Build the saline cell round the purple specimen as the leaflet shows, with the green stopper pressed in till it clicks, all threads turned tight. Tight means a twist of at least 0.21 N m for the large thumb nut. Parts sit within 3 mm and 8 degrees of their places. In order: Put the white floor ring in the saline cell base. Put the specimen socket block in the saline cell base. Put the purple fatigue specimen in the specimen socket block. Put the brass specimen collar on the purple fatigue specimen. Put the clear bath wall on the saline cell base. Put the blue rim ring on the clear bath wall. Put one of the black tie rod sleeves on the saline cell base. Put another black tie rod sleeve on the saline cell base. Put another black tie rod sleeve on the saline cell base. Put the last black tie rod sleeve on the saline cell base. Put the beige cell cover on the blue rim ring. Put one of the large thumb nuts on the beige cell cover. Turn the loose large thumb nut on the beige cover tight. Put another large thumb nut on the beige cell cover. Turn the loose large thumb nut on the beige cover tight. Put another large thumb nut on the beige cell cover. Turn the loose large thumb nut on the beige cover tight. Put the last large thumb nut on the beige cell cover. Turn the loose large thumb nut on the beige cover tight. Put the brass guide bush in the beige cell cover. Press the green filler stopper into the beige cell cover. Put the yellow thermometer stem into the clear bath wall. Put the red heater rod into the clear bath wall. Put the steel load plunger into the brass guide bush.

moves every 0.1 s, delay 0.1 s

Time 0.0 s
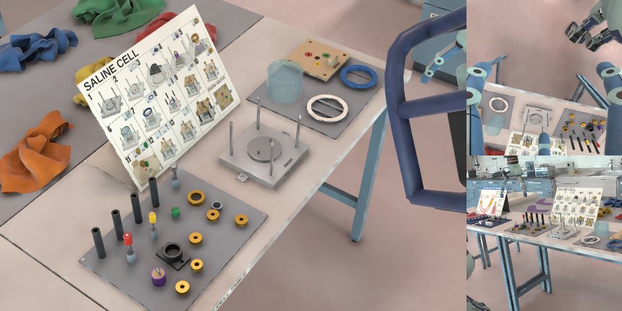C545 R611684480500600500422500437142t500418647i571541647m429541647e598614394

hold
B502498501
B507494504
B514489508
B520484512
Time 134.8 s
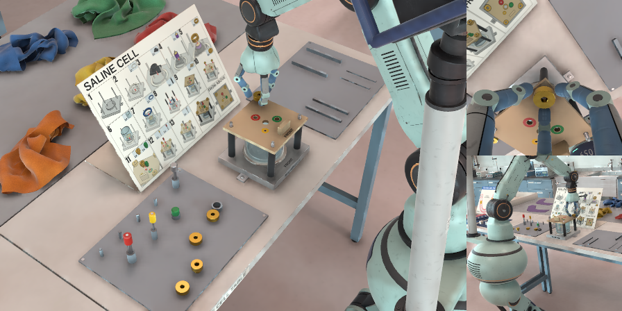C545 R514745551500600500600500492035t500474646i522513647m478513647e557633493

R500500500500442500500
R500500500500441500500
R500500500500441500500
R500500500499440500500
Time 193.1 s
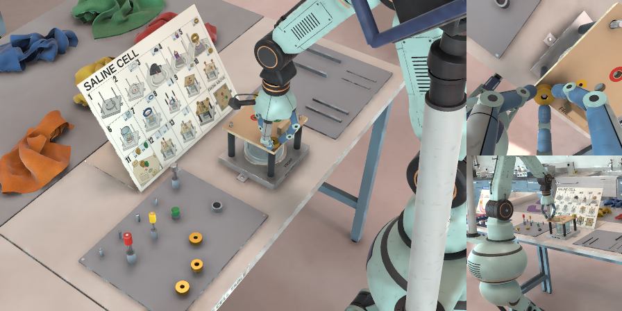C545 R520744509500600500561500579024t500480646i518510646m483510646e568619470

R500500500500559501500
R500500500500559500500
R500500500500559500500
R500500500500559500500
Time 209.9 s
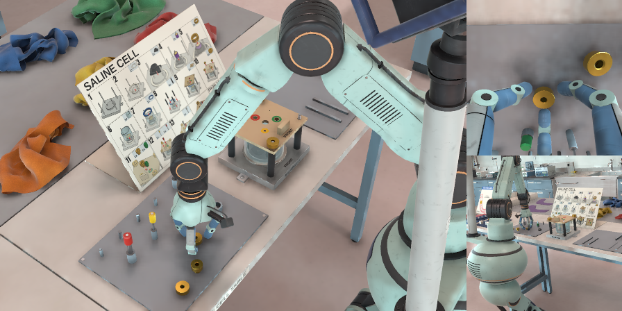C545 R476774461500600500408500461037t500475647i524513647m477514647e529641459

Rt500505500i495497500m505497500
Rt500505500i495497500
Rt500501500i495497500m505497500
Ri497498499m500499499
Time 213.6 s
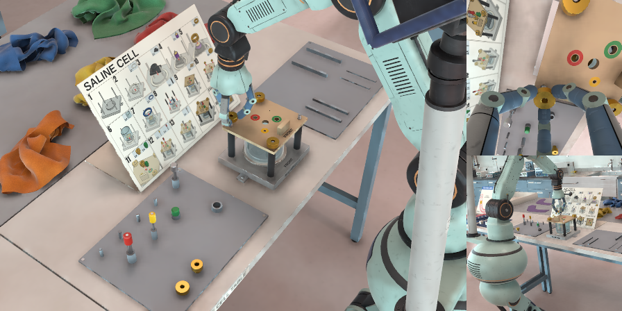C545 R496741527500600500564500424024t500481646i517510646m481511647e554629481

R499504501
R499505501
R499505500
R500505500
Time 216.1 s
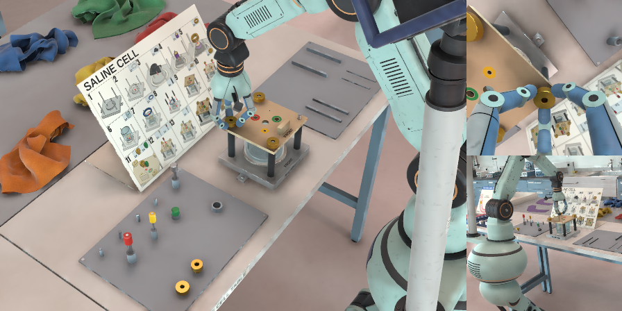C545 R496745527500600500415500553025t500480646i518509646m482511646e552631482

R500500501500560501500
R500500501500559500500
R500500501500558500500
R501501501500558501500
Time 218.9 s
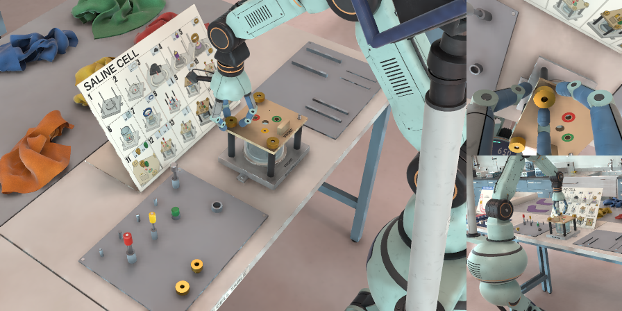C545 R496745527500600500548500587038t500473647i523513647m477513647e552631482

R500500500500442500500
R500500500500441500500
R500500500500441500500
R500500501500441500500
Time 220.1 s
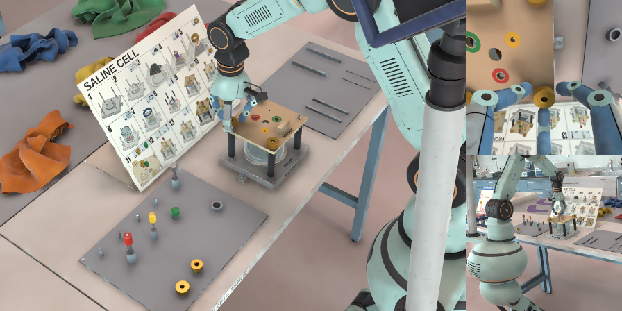C545 R496745527500600500416500446038t500473647i523513647m477513647e552631482

R500500500500442500500
R500500500500442500500
R500500500500440500500
R500500500500441500500
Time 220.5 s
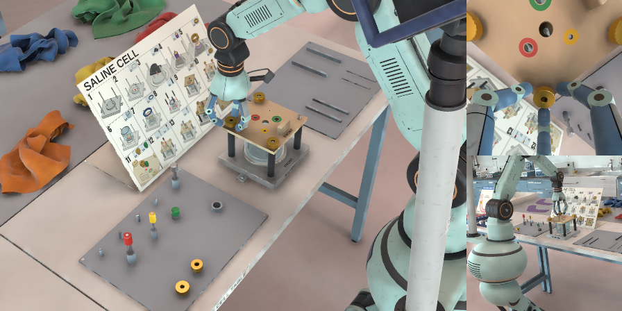C545 R496745527500600500487500401038t500473647i523513647m477513647e552631482

R500500500501441500500
R500501500501446500500
R500501500500467500500
R500500500500488500500
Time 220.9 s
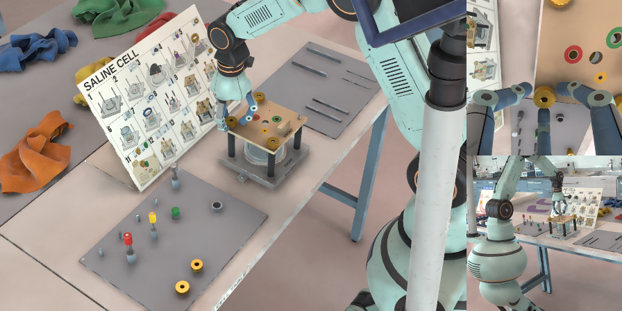C545 R496745527500600500564500423038t500473647i523513647m477513647e552631482

hold
hold
R500500500500503500500t500506500i495497500m505498500
R500500500500505500500
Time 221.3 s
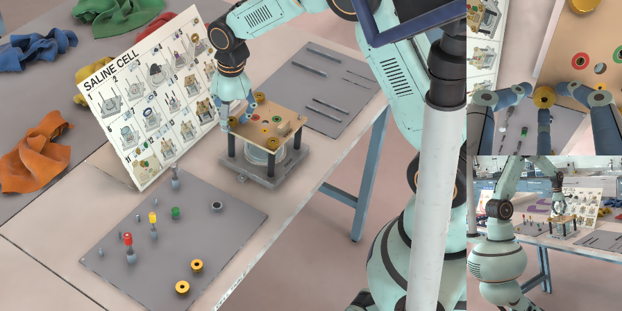C545 R496745527500600500567500426037t500473647i523513647m477513647e552631482

R500500500500510500500t500506500i495497500m505498500
R500500500500517500500t500506500i495497500m505497500
R500500500500534500500t500501500i494497500m505497500
R500501500500550500500t500503498i496499498m503498498
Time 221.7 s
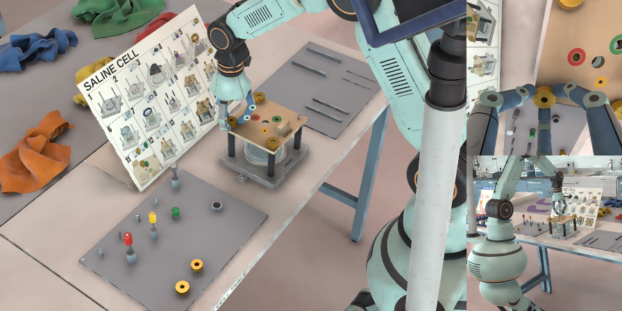C545 R496745527500600500541500409026t500479648i519510648m482511648e552631482

R500501500500557500500t500506497i492496496m507495496
R500501500500559500500t500510496i488494494m511493494
R500500500500559500500t500510496i488494494m511493494
R500500500500559501500
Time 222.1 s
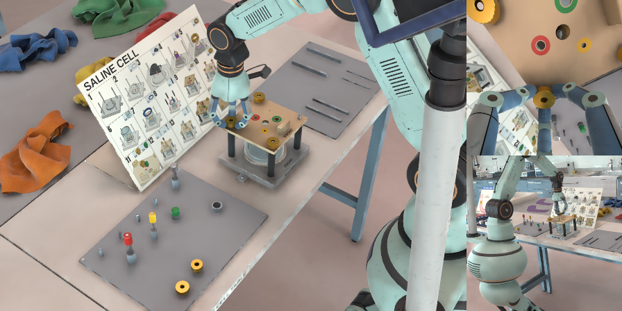C545 R496745527500600500467500406025t500480647i518509647m482511647e552631482

R500500500500559501500
R500500500500559500500
R500500500499558500500
R500500500500559501500
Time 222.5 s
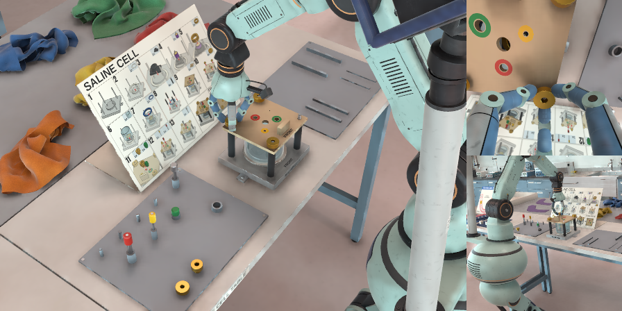C545 R496745527500600500406500467024t500480647i518509647m483510646e552631482

R500500500500559500500
R500500500500559500500
R500500500500559500500
R500500500500560501500
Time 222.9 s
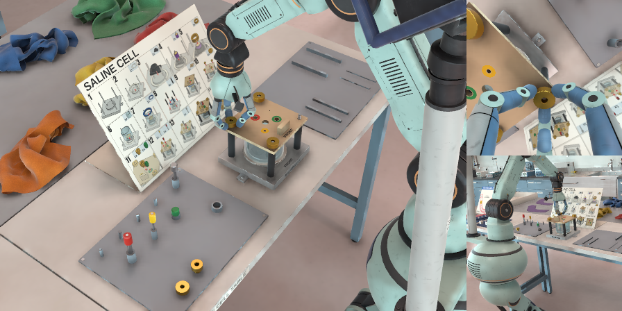C545 R496745527500600500415500552024t500480647i518509647m483511646e552631482

R500500500500559501500
R500500500500559500500
R500500500500559500500
R500500500500558500500
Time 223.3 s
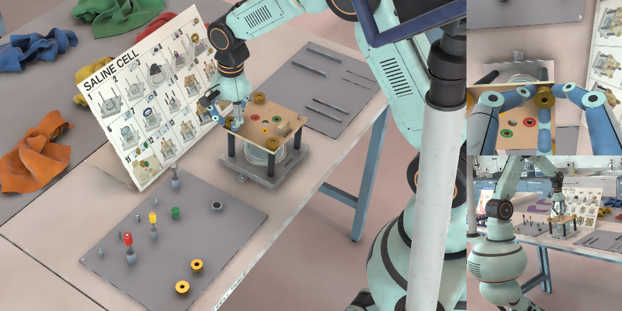C545 R496745527500600500487500599024t500480647i518510647m483511646e552631483

R500500500500558500500
R500500500500560500500
R500500500500560500500
R500500500500560500500
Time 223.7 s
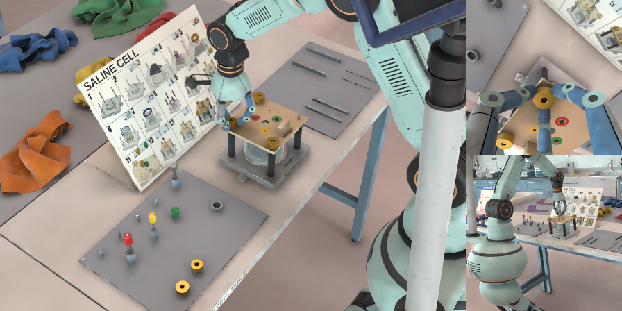C545 R496745527500600500568500573024t500480647i518510647m483511646e552631483

R500500500501560500500
R500500500501559500500
R500500500500559500500
R500500500500556500500
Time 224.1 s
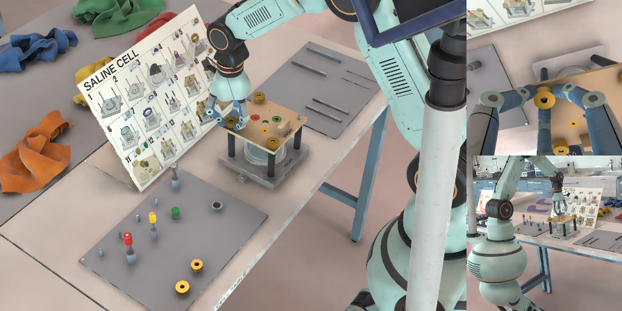C545 R496745527500600500600500492024t500480647i518510647m483511646e552631483

R500500500500534500500
hold
R500500500500502500500
hold
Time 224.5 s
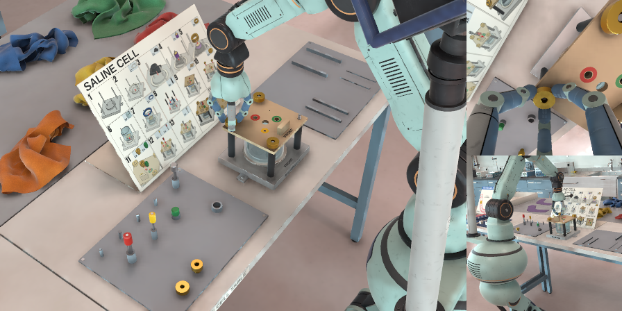C545 R496745527500600500588500452024t500480647i518510647m483511646e552631483

hold
R500499500500498500500t500507497i491496496m508494496
R500499499500494500500t500502499i497498499m503498499
R500499499500487500500t500499500i501500500m499501500
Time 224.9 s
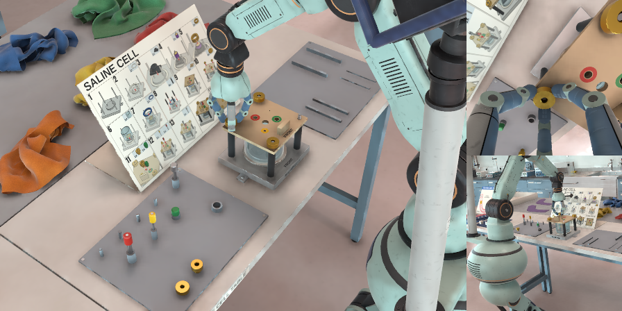C545 R496745527500600500589500454025t500480647i518510647m482510646e552631483

R500499500500478500500t500497500i503501500m497502500
R500500500500463500500t500495500i504502500m496503500
R500500500500449500500t500495500i505503500m495503500
R500500500500443500500i503502500m497502500
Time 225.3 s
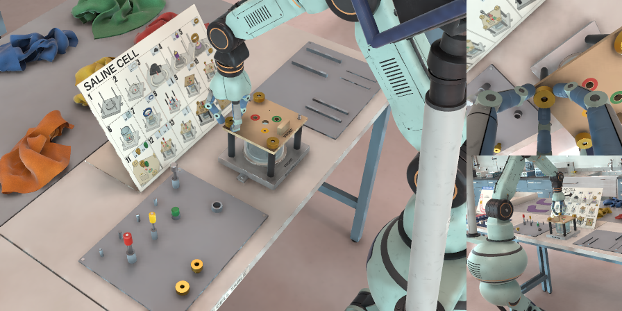C545 R496745527500600500600500496032t500476647i521511647m479512647e552631482

R500500500500441500500
R500500500500442500500
R500500500500441500500
R500500500500442500500
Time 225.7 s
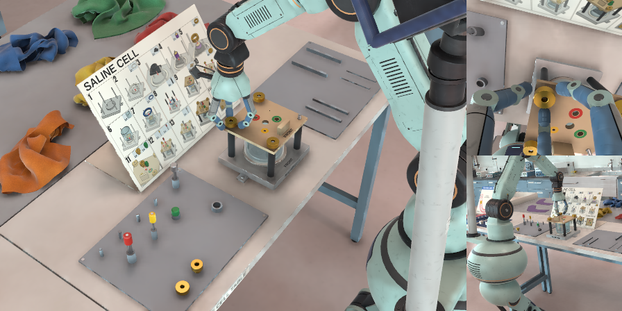C545 R496745527500600500567500575037t500473647i523513647m477514647e552631482

R500500500500441500500
R500500500500441500500
R500500500500441499500
R500500500500442499500
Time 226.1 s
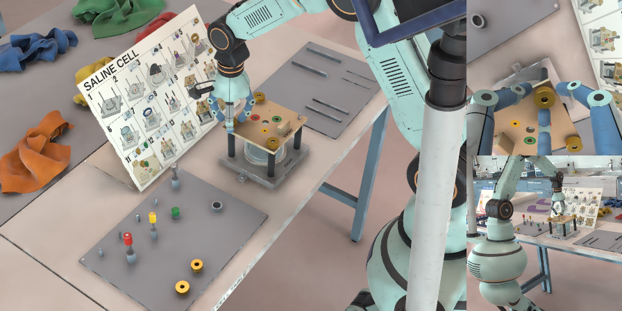C545 R496745527500600500484500599037t500473647i523513647m477514647e552631482

R500500500500442500500
R500500500500442500500
R500500500500442500500
R500500500500441499500
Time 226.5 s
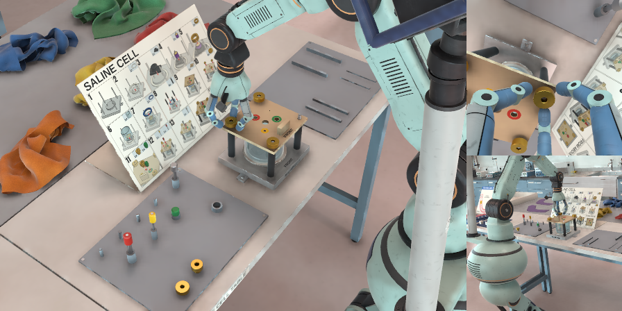C545 R496745527500600500409500542037t500473647i523513647m477514647e552631482

R500500500500441499500
R500500500500441500500
R500500500500441500500
R500500500500441500500
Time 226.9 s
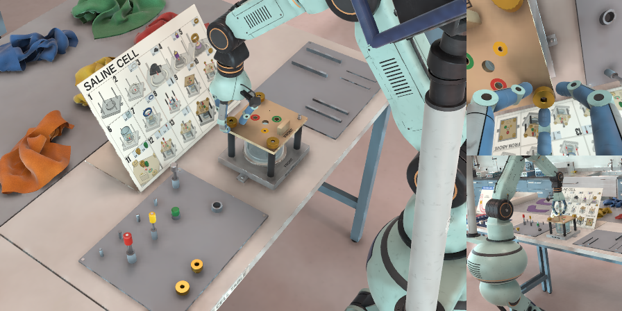C545 R496745527500600500406500466037t500473647i523513647m477514647e552631482

R500500500500441500500
R500500500500441500500
R500500500500441499500
R500500500501441499500
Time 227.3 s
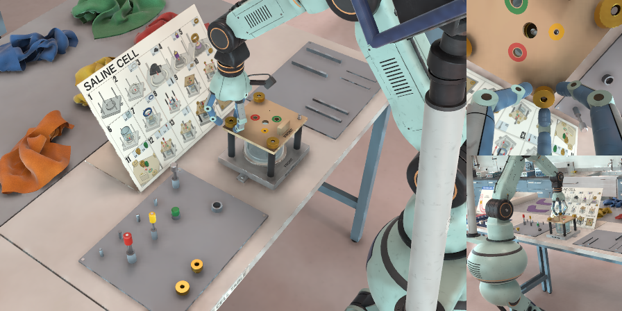C545 R496745527500600500467500406037t500473647i523513647m477514647e552631482

R500500500500442500500
R500500500500441500500
R500501500500446500500
R500500500500467500500
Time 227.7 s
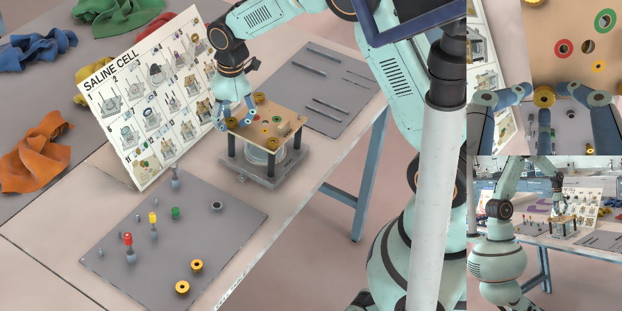C545 R496745527500600500551500414037t500473647i523513647m477514647e552631482

R500500500500488500500
hold
hold
R500500500500503500500t500506500i495497500m504497500
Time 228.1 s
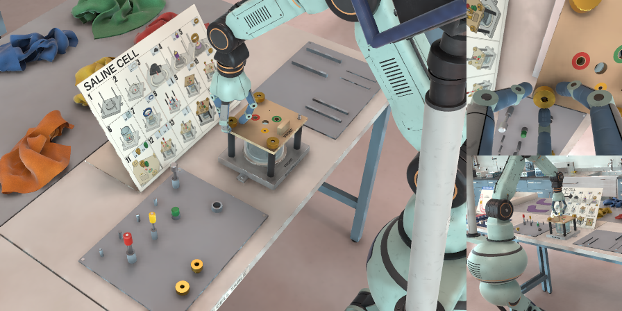C545 R496745527500600500567500426037t500473647i523513647m477514647e552631482

R500500500500505500500
R500500500500509500500i495497500m504497500
R500500500500517500500t500506500i494497500m504498500
R500500500500534500500t500501500i498500500m504498500
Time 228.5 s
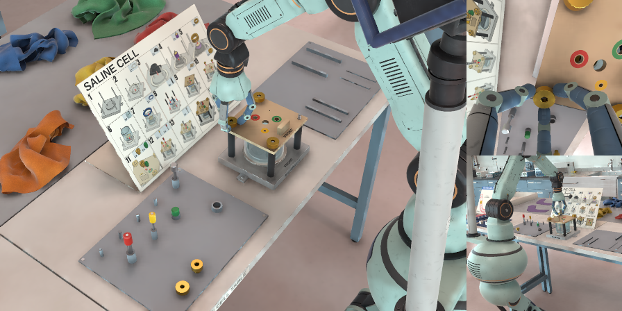C545 R496745527500600500559500419028t500478647i519510647m481511647e552631482

R500500500500550500500m502499500
R500500500500558500500t500505498i493497497m504497498
R500501500500559500500t500509497i489494495m508495496
R500501500500560501500t500511495i486493493m511493494
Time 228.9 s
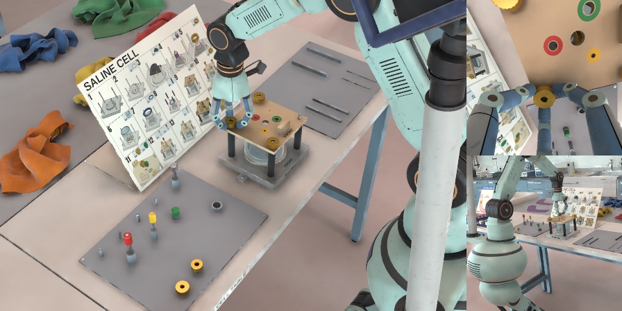C545 R496745527500600500488500401026t500479647i519510648m482511647e552631483

R500500500500558501500
R500500500500559500500
R500500500500560500500
R500500500500559500500
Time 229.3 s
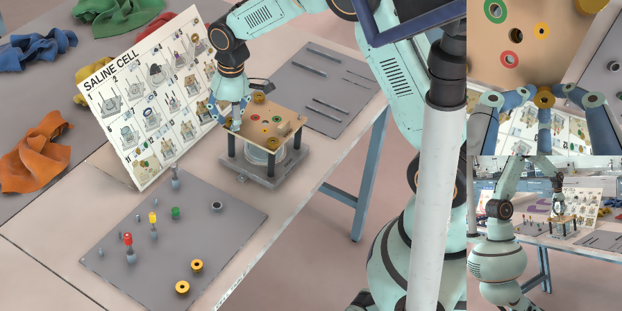C545 R496745527500600500415500447024t500480647i518510647m483510646e552631482

R500500500500558500500
R500500500500558500500
R500500500500560501500
R500500500500559501500
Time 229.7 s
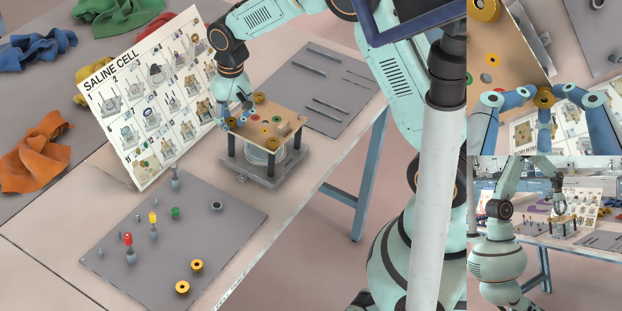C545 R496745527500600500405500532024t500480647i518510647m483510646e552631482

R500500500500559500500
R500500500500559500500
R500500500500560501500
R500500500500560501500
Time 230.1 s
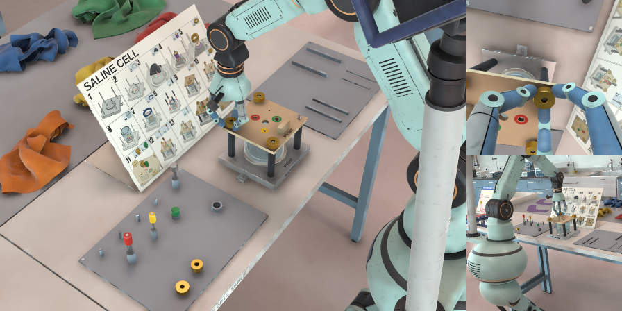C545 R496745527500600500464500593024t500480647i518510647m483510646e552631482

R500500500500560500500
R500500500500559500500
R500500500500560500500
R500499500500559501500i488492494m510493494
